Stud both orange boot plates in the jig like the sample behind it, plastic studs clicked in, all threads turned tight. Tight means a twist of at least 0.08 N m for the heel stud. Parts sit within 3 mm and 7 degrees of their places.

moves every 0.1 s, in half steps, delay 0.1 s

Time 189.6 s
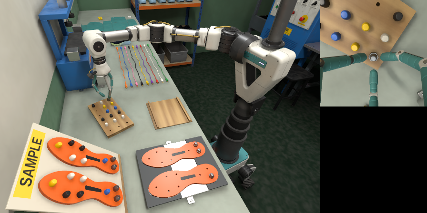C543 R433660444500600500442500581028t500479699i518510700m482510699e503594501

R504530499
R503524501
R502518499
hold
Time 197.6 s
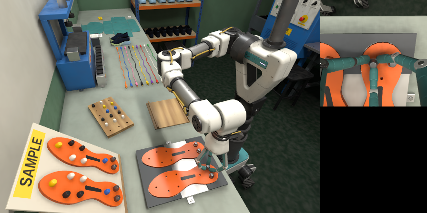C543 R552665338500600500473500404013t500486699i511506699m489507699e515597419

R503502501500592500500t500512496i484490493m515490493
R503502501500626500500m515490493
R503502501500636500500i483491493
R503502501502638499500
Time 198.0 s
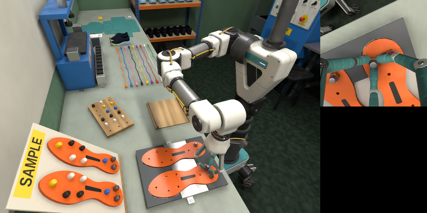C543 R552665338500600499430500429012t500487698i511505699m490507698e515597419

R503502501502638499500m515489494
R502502499502638499500
R503502501501638502500
R503502501501640502500e502516499
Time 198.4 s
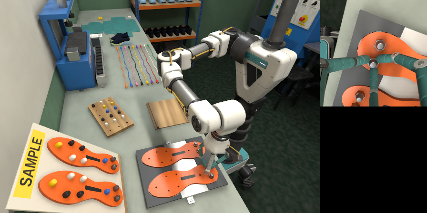C543 R552665338500600500400500502012t500487698i511505699m489507698e515598419

R503502501501640502500
R502502499500640500500
R502502499500638500500
R503502498500638500500
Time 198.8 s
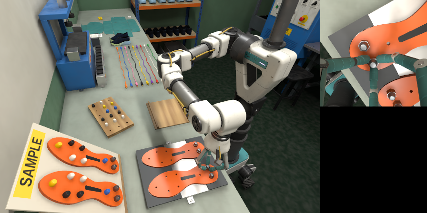C543 R552665338500600500434500575012t500487698i511505699m489507699e516600419

R503502498500638500500
R503502498501640502500
R502502499501640502500
R502504499500638500500
